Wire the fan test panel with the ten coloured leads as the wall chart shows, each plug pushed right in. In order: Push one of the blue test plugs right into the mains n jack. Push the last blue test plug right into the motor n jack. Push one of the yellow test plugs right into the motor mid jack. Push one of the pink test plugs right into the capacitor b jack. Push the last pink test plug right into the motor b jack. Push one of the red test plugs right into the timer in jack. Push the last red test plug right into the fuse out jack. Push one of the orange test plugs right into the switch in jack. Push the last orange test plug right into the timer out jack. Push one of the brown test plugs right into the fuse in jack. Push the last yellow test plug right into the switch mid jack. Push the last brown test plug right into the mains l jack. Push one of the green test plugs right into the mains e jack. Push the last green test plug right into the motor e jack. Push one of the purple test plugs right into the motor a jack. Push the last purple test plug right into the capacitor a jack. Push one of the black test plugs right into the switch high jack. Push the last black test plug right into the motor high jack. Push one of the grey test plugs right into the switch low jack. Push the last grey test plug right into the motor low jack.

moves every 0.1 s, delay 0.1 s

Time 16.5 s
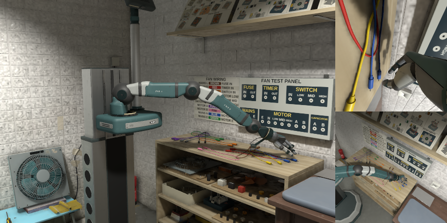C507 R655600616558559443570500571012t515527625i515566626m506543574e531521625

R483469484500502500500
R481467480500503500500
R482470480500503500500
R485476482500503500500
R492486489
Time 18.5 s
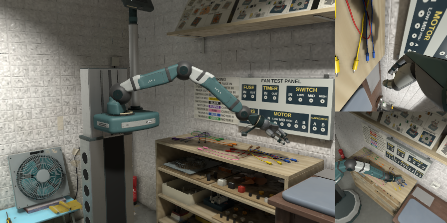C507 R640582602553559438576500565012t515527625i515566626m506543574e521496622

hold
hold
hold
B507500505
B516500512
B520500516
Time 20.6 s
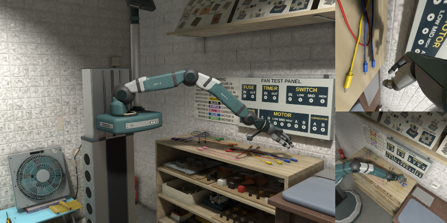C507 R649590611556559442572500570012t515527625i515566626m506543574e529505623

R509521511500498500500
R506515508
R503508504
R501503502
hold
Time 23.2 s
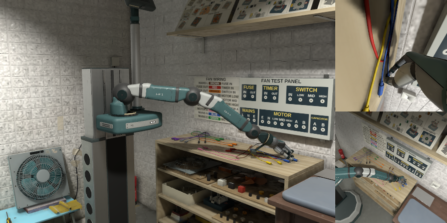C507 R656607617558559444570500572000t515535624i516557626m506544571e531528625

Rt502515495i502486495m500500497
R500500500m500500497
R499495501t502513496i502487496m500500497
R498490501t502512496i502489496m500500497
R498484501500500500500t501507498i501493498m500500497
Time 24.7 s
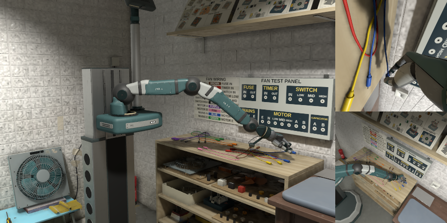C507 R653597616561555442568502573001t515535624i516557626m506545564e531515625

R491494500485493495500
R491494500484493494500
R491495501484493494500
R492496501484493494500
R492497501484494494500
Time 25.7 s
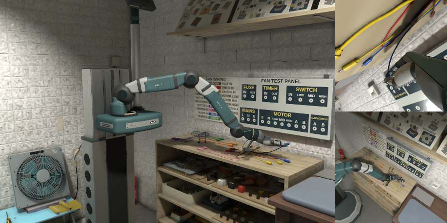C507 R644589618581504442553537576001t515535624i516557626m506545564e529506627

R489493502483496495500
R487491502482496495500
R485489503482496497500
R483487504482496498500
R481485505482496498500
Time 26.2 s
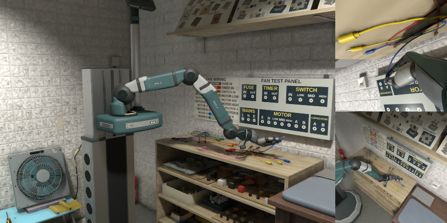C507 R637583620586480452550557565001t515535624i516557626m506545564e528502628

R480484506482496499500
R479486508482496500500t502508498i501492498
R479488511482495499500t502510497i501491497m500500499
R479491515482495499500t502511497i502489496
R479494518482494499500t501507498i501493497
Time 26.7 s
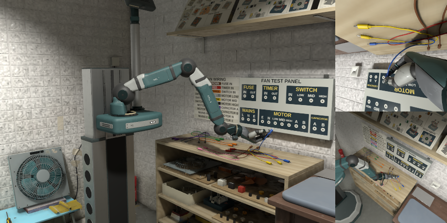C507 R626575626589465470546576546001t516535624i516557626m507545564e525493630

R479495521483494499500
R478495524483493498500i501494498
R474493530485492498500m500500501
R469491534489492499500
R467488538494492499500t501508498i501492498
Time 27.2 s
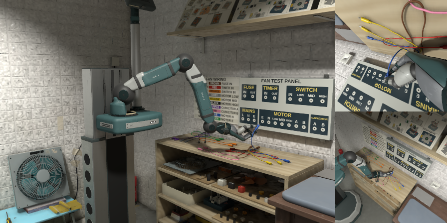C507 R613572641590457494543586527001t516535624i516558626m507545564e522486635

R467487539498492499500t501510497i501491497m500500499
R468486540500492499500t501511496i502489496
R468485540500491500500t501512496i502487496
R471484540500492503500t501514495i502486495
R476485537500492507500t502515495i503485494
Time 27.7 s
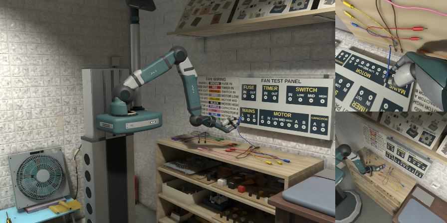C507 R596564662590458509538587530001t516535624i516557626m507545563e514476645

R486489527500495513500
R496493517500498517500
R502496511500500518500
R505498508499501519500
R508499507498502519500
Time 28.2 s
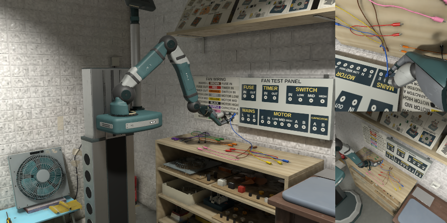C507 R592561673597483514512594532000t516535624i517557625m507545563e502463647

R510499508498502519500
R513500510498503519500
R518501514498503519500
R525503521498502518500t502513496i501488496
R531506526497501516500t502509498i500493498
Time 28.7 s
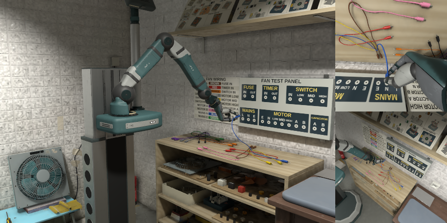C507 R599563679598518510480594529001t516535624i517557625m507545563e498459647

R528509525498500512500t502507498i500494498
R522511519499500508500t501507498
R513510511499500504500
R505509506m500500501
R501505502
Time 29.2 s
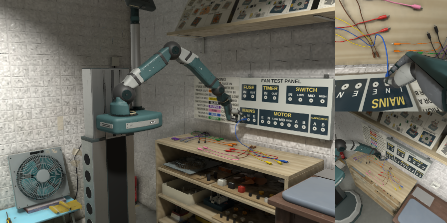C507 R611568689594534508465590526001t516535624i516558626m507545563e507470653

R500501501
hold
hold
hold
hold
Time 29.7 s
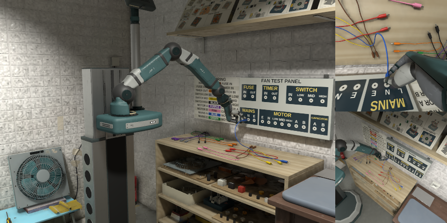C507 R611569689594534509465590526001t516535624i516558626m507545564e507471653

hold
R501500500497495499500
R502500500494491498500
R503500501496493498500t500506498i501494498m500500501
R503500502
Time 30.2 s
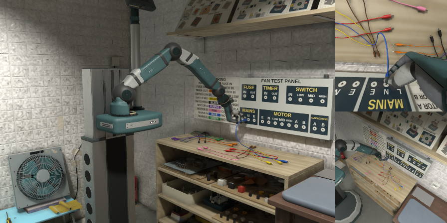C507 R612569689593533514465592519001t516535624i516558626m507545564e508471653

R502500502
R502500501500500500500
R502500501
hold
R501500501
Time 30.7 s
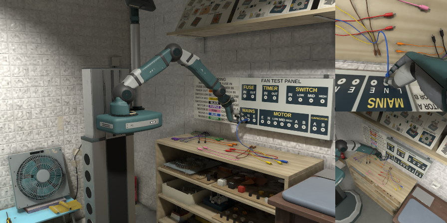C507 R613569690593532515465592518001t516535624i516558626m507545565e508473653

hold
hold
hold
R501499501
hold
R502500501
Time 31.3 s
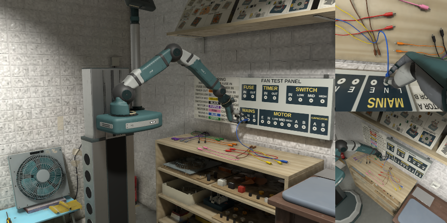C507 R614569691594532515465592518001t516535624i516558626m507545565e508473654

R502500502t500507498i501493498
Rt500508498i501492498
Rt500509497i501490497m500500499
R502500501t500510497i501489496
Rt501511497i502488496m500500498
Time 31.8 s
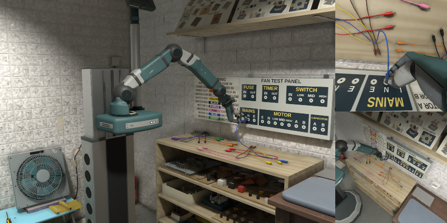C507 R614569691593532515465592518001t516535624i516558626m507545565e509473654

Rt500512496
Ri502488496
Rt501514495i502487495
R501500501t501514495i502485494
hold
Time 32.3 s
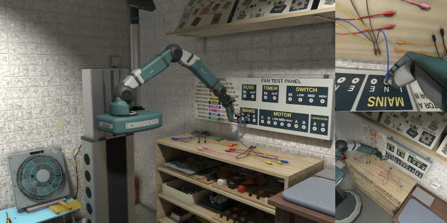C507 R614569691594532515465592518000t516536624i516557626m507545563e509473654

R501500502t501515495
R502500502
hold
hold
hold
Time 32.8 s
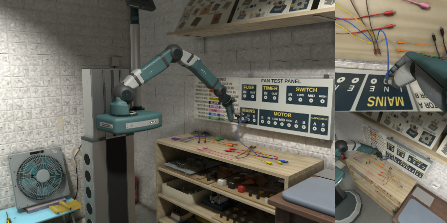C507 R614569691593532515465592518000t516536624i516557625m507545563e509474654

R503499502
hold
hold
R503500502
hold
hold
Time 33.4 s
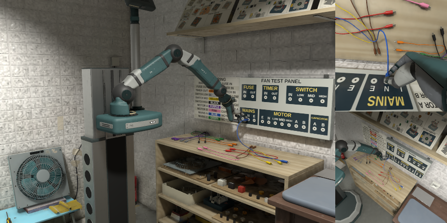C507 R615569691593533515465592518000t516536624i516557625m507545563e509474654

R500500500500500500500
hold
hold
hold
R500500500
